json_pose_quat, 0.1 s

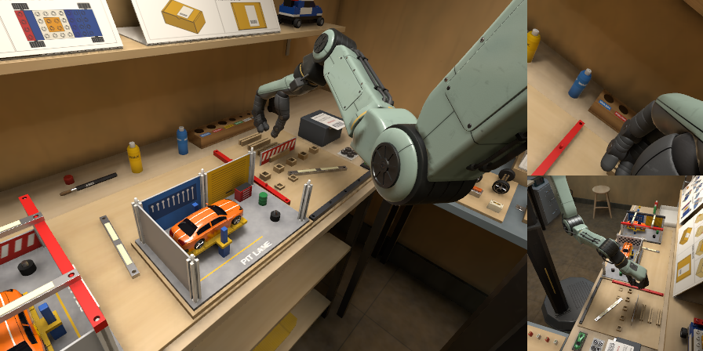R 269 -574 941, 4 -3 -100, 72 -69 5, 20, tips 19 36 149, 30 76 150, 8 76 150, -14 49 80. Base. Camera 326 148 1292, -6 -82 -57, -100 2 8
{"arm": {"position": [0.269, -0.574, 0.941], "rotation": [0.022, 0.920, 0.392, 0.015], "gripper": 0.020, "thumb": [0.019, 0.036, 0.149], "index": [0.030, 0.076, 0.150], "middle": [0.008, 0.076, 0.150], "ring": [-0.014, 0.049, 0.080]}, "base": [0.000, 0.000, 0.000]}

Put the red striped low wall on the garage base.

{"arm": {"position": [0.242, -0.615, 0.926], "rotation": [0.025, 0.921, 0.389, 0.011], "thumb": [0.020, 0.036, 0.149]}}
